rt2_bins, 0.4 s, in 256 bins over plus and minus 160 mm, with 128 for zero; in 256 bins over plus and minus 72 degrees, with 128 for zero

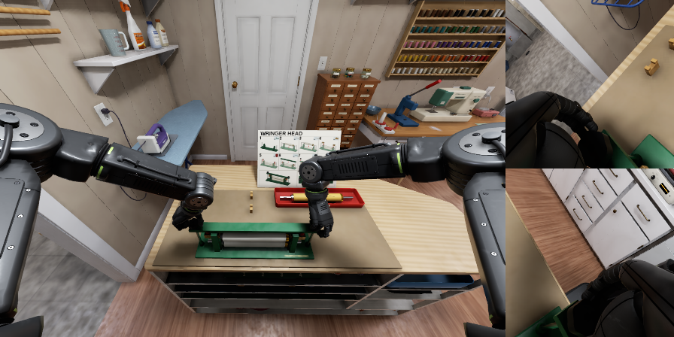R 448 -208 166, 14 6 -99, -92 -35 -15, 40, tips 13 13 104, 20 65 105, 5 65 105, -8 34 55, -18 33 50. L 448 201 165, -2 -16 -99, -13 -98 16, 40, tips 12 -13 104, 20 -65 105, 5 -66 105, -9 -33 55, -18 -33 50. Base. Camera 140 0 669, 76 1 -65, 1 -100 0

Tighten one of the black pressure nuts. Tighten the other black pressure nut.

0 128 128 128 128 128 133 130 128 128 128 128 128 128 128 128 128 128 128 128 128 128 128 128 128 128 128 128 133 130 128 128 128 128 128 128 128 128 128 128 128 128 128 128 128 128 128 128
